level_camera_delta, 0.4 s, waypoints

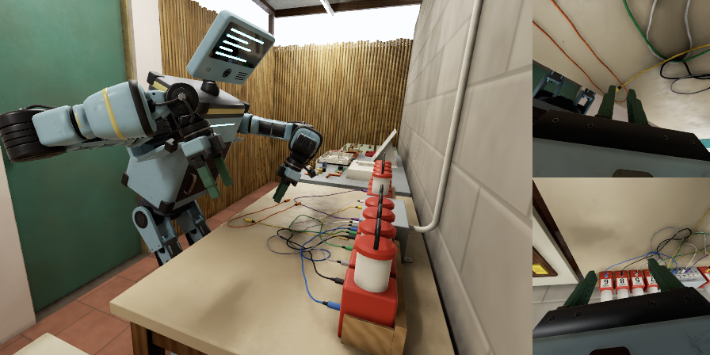R -99 183 624, 41 91 -6, 14 0 99, 90. L 49 319 959, -41 91 -6, 14 0 -99, 21. Base. Camera 413, 1 25 97, 100 -3 0

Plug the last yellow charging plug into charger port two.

R500500500 L441512487500553500500 B500500500
